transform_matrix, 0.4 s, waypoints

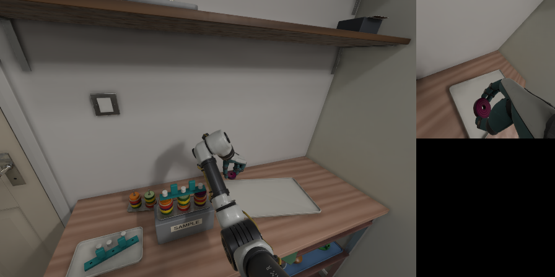R 553 -461 159, 0 0 -100, 10 -100 0, 40, tips 15 18 124, 23 73 126, 6 73 125, -10 42 56, -22 41 51. Base. Camera 112 -52 622, 76 -48 -44, -52 -86 4
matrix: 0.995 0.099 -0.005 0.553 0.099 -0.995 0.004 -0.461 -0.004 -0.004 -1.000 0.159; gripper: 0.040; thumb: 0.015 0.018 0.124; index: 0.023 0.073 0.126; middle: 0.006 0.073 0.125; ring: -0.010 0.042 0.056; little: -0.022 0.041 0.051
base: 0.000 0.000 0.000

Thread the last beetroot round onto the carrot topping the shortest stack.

matrix: 0.982 0.191 0.003 0.606 0.191 -0.982 0.007 -0.363 0.004 -0.006 -1.000 0.168; gripper: 0.025; thumb: 0.016 0.030 0.123; index: 0.023 0.067 0.125; middle: 0.006 0.067 0.124
